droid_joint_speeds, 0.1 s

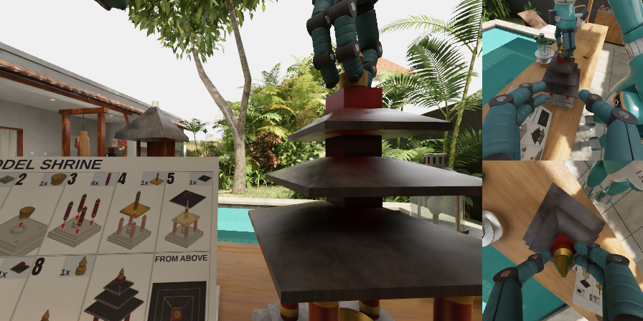R joints 144 75 -107 105 -51 92 119, 382 -218 1202, -1 0 -100, -38 92 0, 34, tips 0 -26 145, 12 25 147, -12 25 146. L joints 84 53 -24 100 -58 79 -112, 401 25 1281, -8 -85 -53, -100 9 0, 50, tips 0 34 145, 12 -33 147, -12 -33 147. Torso joints 481. Base. Head -18 0. Camera 194 -28 1109, 95 -31 0, -31 -95 0

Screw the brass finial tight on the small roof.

[-0.34, 0.03, 0.45, -0.02, -0.11, 0.18, -2.09, 0.72, 0.000, 0.000, 0.000, 0.000, 0.000, 0.000, 0.000, 0.000, 0.000, 0.00, 0.00, 0.00, 0.00, 0.00, 0.00, 0.01, 0.60, 0.000, 0.000, 0.000, 0.000, 0.000, 0.000, 0.000, 0.000, 0.000, 0.000, 0.000, 0.000, 0.00, 0.00, 0.00]
